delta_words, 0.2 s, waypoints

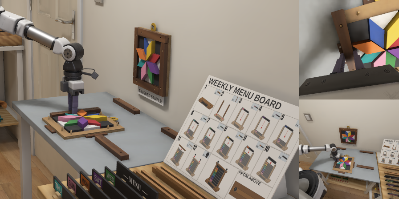R -271 565 1821, 0 100 0, 50 0 -86, 27. Base. Camera 598, 1 27 96, 100 -4 0

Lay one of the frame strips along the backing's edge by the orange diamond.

R right 0 tipaway 0 open 15 B500500500
